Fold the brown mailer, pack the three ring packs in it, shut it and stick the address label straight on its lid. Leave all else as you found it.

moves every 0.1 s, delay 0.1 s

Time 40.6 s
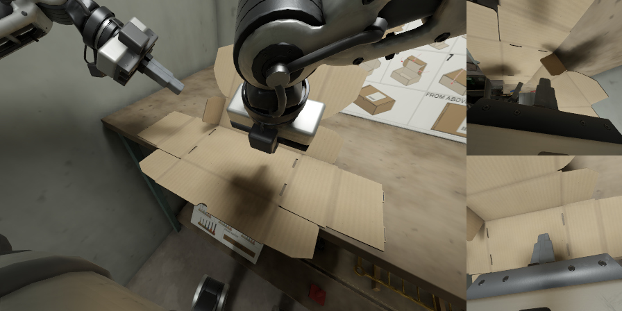C545 R520555312520590539588502452000e573482267 L473540341573569502524472593000e386526290 E520545

L500500500
hold
hold
B499500500
B490500500
B475500500
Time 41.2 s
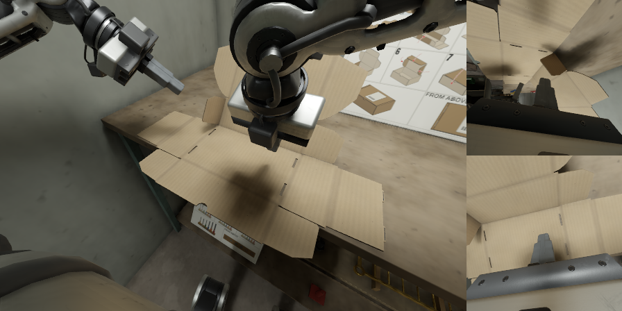C545 R520555313521591537587500450000e572482268 L473540341573569502524472593000e386526291 E520545

B462500499
B456500499
B461500500
B474500500
R501501501499500500500
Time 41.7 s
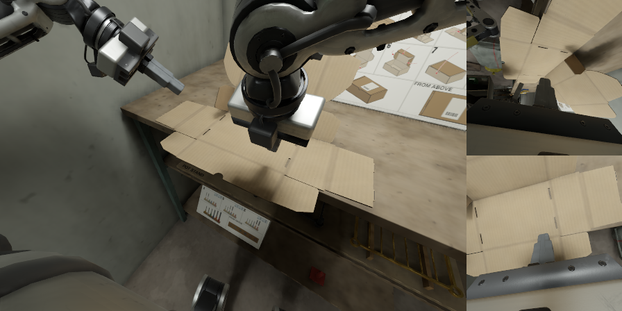C544 R520555313521590537587501450000e572482268 L473540341573569502524471593000e386526291 E520545

hold
hold
hold
hold
hold
R492506522495500503510 L493510487493499490500
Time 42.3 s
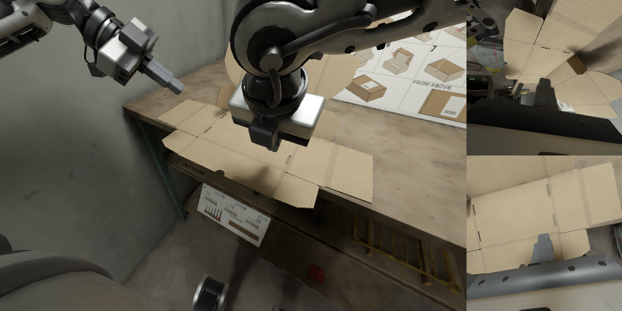C545 R520555313521591536587500450000e572482268 L473540341573569502524472593000e386526291 E520545

R483512543489500506520 L486520474486498480500
R479516552487501507500 L481525470482497476500
R480515550488500507510 L483524470483498476500
R484513544490500507500 L487521475487498478500
R486511538491500506500 L491518481490498481500
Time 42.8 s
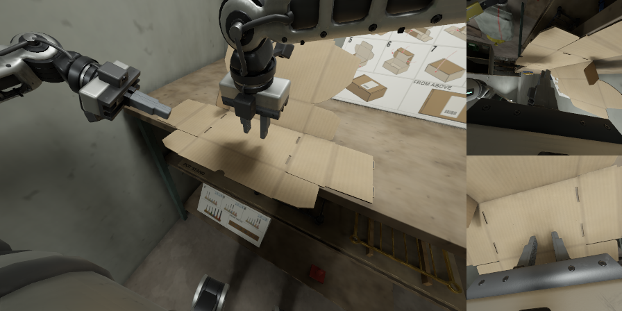C545 R512561332512597520586500450030e564496280 L467550329591542492515488598000e378532273 E520545

R487510532493500505500 L494517483491498483500
R491515520496500503500 L497521482493497479500
R496519508 L500526482495496474500e500507495
R500515502 L504530485497494472500e503504514
R500508500 L508532490498494474500e509500539
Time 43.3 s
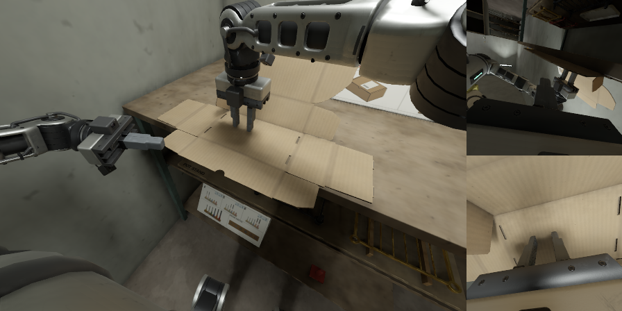C545 R507568346505599509586500449030e551510286 L464561319600502494506499600000e376534264 E520545

R500508500 L520528504499495484500
L532519517500497494500
L526509514
L511504506
hold
